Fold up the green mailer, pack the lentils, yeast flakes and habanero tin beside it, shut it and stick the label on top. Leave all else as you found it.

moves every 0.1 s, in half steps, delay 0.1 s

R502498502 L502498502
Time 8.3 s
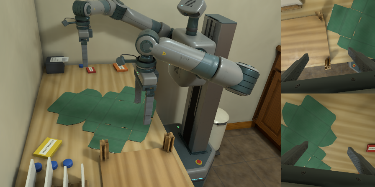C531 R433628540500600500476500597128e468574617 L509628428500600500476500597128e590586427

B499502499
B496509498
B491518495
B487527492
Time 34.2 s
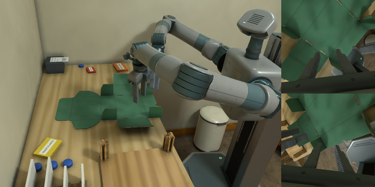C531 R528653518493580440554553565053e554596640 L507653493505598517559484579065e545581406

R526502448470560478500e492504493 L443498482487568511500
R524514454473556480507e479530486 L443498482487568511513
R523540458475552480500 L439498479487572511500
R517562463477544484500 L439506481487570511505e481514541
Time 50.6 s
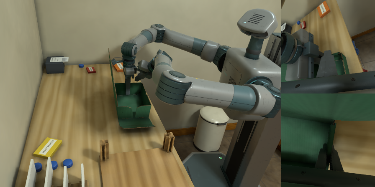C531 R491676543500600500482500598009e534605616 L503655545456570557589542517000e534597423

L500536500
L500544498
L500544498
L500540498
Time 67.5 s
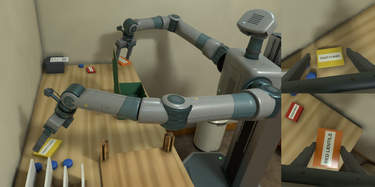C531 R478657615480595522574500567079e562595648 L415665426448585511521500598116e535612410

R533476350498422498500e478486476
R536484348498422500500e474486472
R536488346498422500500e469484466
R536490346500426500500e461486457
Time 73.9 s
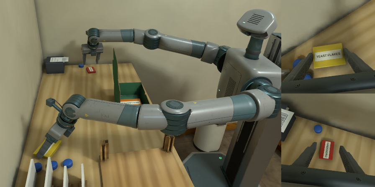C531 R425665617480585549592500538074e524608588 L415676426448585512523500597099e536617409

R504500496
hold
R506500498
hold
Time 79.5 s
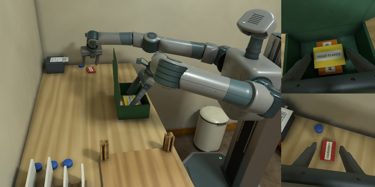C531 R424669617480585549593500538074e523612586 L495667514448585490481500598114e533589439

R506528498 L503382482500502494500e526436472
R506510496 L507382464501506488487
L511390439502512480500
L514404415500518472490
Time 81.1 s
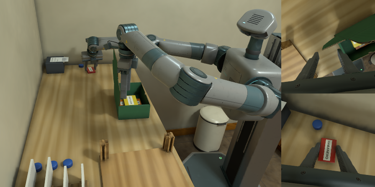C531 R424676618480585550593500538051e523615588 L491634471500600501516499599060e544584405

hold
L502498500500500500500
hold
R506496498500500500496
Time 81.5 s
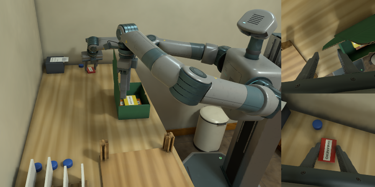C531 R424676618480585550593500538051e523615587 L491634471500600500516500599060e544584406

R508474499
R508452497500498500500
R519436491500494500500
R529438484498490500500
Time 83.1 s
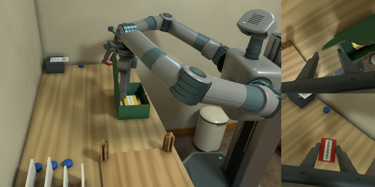C531 R459650594459584535565500576051e547591631 L491634471500600500516500599060e544584406

R625498407498456496500
R616500396498456496500e515490513
R599500381498454498500e497484488
R573500363500454498500e475480462
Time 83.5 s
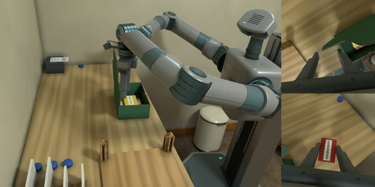C531 R480650578452584524544500590051e553590637 L491634471500600500516500599060e544584406

R548500349500454498500e457482439
R530500342500456498500e444484422
R522500339500456498500e442486413
R522500339500456500500e445486410
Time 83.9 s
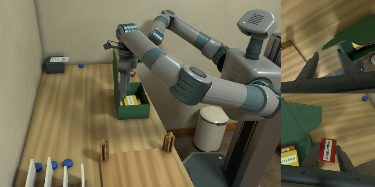C531 R490650554448585510519499598051e548586629 L491634471500600500516500599060e544584406

R522498341498456500500
R521508349498460500500
R520524365498462500500
R516554401498472500500
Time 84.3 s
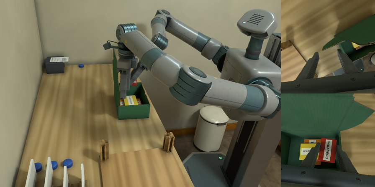C531 R494650527447585497493499600051e539584613 L491634471500600500516500599060e544584406

R510580447
R506586480
R502568498500498500515
R502540502500500500500
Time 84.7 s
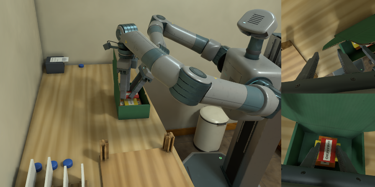C531 R495662514448585490481500598051e532591604 L491634470500600500516500599060e544584406

hold
hold
R502500500
hold
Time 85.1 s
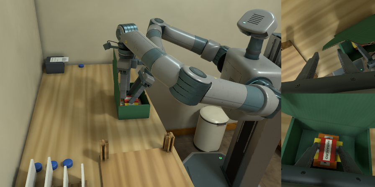C531 R495668514448585490481500598066e531594604 L491634471500600500516500599060e544584406

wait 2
R502468500e506478500
R502438500e514456505
R502400504500498500500
R501382514502496496500
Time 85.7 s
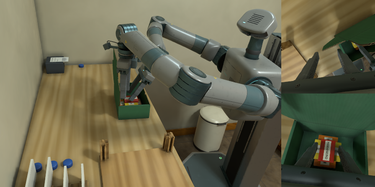C531 R495662514448585490481500598066e532591604 L491634471500600500516500599060e544584406

R493376540505492486500
R487382567508486479497
R479404597510482471500
R475428618513478467500
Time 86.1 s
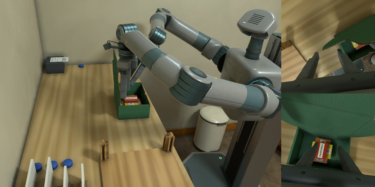C531 R494641522456589490476498597063e538581610 L491634470500600501516499599060e544584406

R472456632515478465500
R467478640515476465500
R456492635515474461500e504522522
R443500616515474459497e483516485
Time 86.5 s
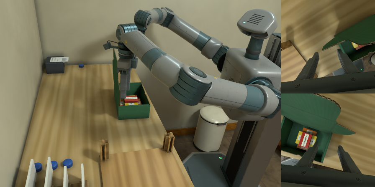C531 R488634545477597493462498593063e545581622 L491634471500600500516500599060e544584406

R433502561515476463500
R433502505514482473500
R454500478511488485500
R477498480
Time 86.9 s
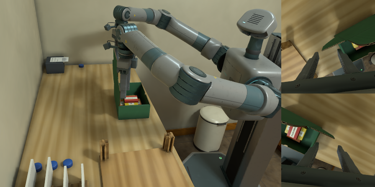C531 R477634555499600498450501587060e540583615 L491634471500600500516500599060e544584406

R495498492 L504496500
hold
hold
hold
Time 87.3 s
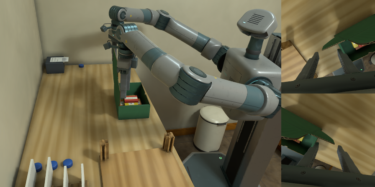C531 R475634553500600500449500586060e537583609 L491634471500600500516500599060e544584406

hold
R502498496
R502498496 L500500500
hold
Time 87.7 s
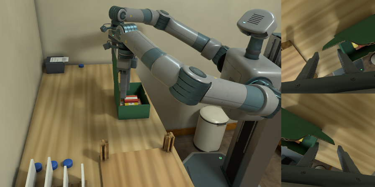C531 R475634553500600500449500586060e537583609 L491634471500600500516500599060e544584406

hold
hold
hold
R493498487 L491498509498500500500
R486498477 L479498516
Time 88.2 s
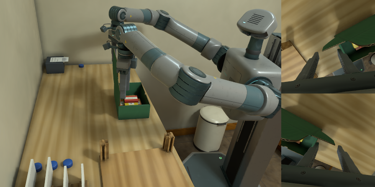C531 R475634553500600500449500586060e537583609 L491634471500600500516500599060e543584406

R488498471498500500500 L478498522
R496498476 L486498521
R511496483500504500500 L505498518500496502500
R523496492500508500500 L517496515500492502500
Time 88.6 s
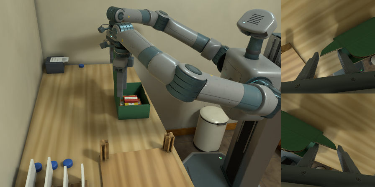C531 R473635549500600500449500586060e535583605 L487634474501600500516500599060e541584411

R533498494500514500500 L529498512500488502500e504492498
R539498493500516500495 L535498519502484500495
R545498485500520500500 L538498529502480500500
R550496472498522500495 L539496543502476500495
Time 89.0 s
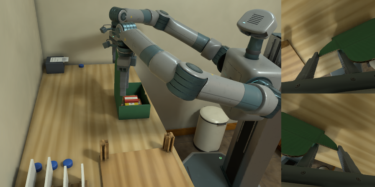C531 R477635548500600501455499589058e536583607 L491634476500600499509501600058e542583410

R551496460498524500500 L534498555502474500500
R548500453498526500496e501486490 L528502560502474500495
R540502443498528500500 L515502565502472500500
R530500442498528498479 L509500563502474500480
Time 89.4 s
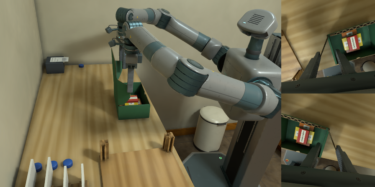C531 R485634543500600501468499595051e538581608 L496634483500600499494501600050e542581414

R517500465498520498500 L505498537502480498500
R506500494500510496470 L504498504502488496470
R499498514500504496500 L505498484
R501498518 L507498481
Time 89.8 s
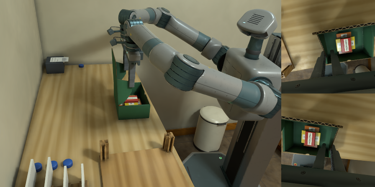C531 R488634537501600500481500598005e537579605 L497634491501600499482501598005e540580419

R503500510498500502500 L509500489500502502500
R510504505497498508500 L512504497499502508500
R526516504496498520500 L526516504496504522500e512488479
R540530507493498534500 L542530507493502534500
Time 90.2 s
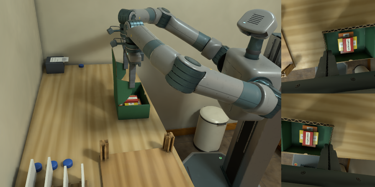C531 R488635539500600500482500598002e538579608 L498635488500600500480500598002e541580416

R551546510493498546500 L551546510491502545500
R555560510490498549500 L555560510490502551500
R552574508490498551500 L551572510488504551500
R546582507490498549500e531540567 L544580507488504549500
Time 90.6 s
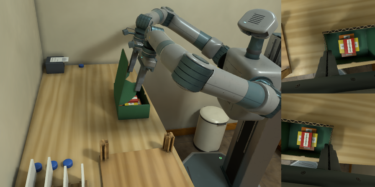C531 R495640541474596496483500598002e545581622 L505640489474596495480500598002e545576411

R534580505493498546500 L534580507491502545500
R524570502493496538500 L524570504493502540500
R516548499496498524500 L514548503494502524500
L508526501497502510500
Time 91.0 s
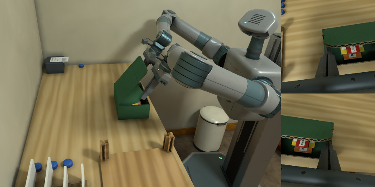C531 R501652542446583490482500598002e550588632 L511652491446583489480500598002e543576416

R506512496 L504512500
R504506496502498496500
hold
hold
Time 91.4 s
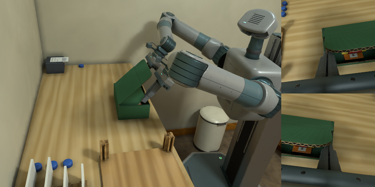C531 R502655542441580488482501598002e549590633 L512655491441580488481500598002e542576418

hold
L502504500500502494520
hold
R502504498
hold
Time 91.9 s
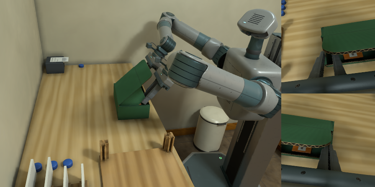C531 R502655542441580489481500598002e549590633 L512656491442581489481500598022e542577418

L506494498
L526466502e514470505
L546438499
L552436472
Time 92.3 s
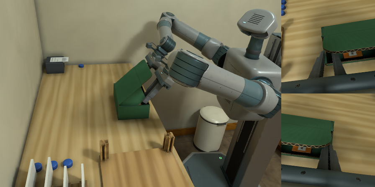C531 R502655542441580489481500598002e550590633 L514653491443581489481500598022e542576418

L541448441500500498491
L503440434503500482500
L466416451505500462494
L440392471510498447500
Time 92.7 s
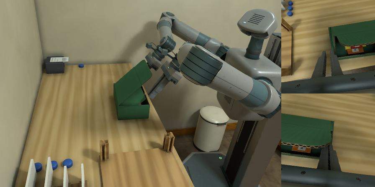C531 R502655542441580489481500598002e549590633 L519642483447584490482500598004e549569409

L435384485511500441495
L447390512513500439500
L465402543513500439500
L481430589510500451500
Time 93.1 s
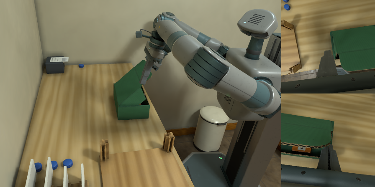C531 R502655542441580489481500598002e549590633 L508623482479598496481500598000e552568404

L491462622507500466500e455494639
L496488630501500482500e464496636
L495500616e475498616
L496502576
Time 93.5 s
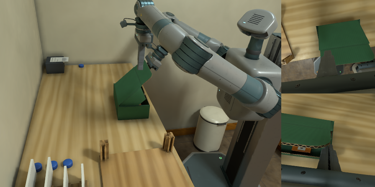C531 R502655542441580489481500598002e549590633 L506616501500600500481500598000e545567425

L497502536
hold
hold
hold
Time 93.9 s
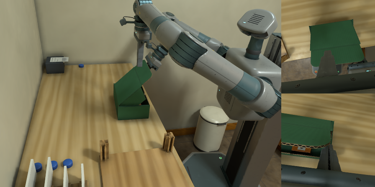C531 R502655542441580489481500598002e549590633 L505617508500600499481501598000e544566435

L516514499
L530530500502502500500
L540542501
R502502498500500498520 L540542501
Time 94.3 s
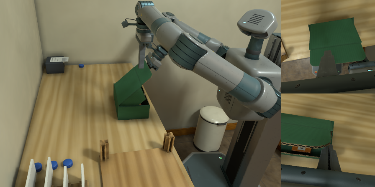C531 R502655542441580489481500598002e549590633 L508620509500600500481500598000e543567433

L530530500
hold
hold
hold
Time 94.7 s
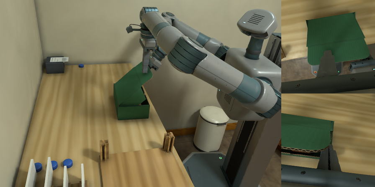C531 R502655542441580489481500598002e549590633 L512625509500600500482500598000e543569430

hold
R506494500
R526464504
R543438513
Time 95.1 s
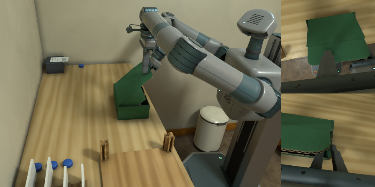C531 R502655542442581489481500598022e549590633 L512625509500600500482500598000e543569430

R539434541
R515454567500500496500e564492561
R464474555504500480500
R416482526507500460500
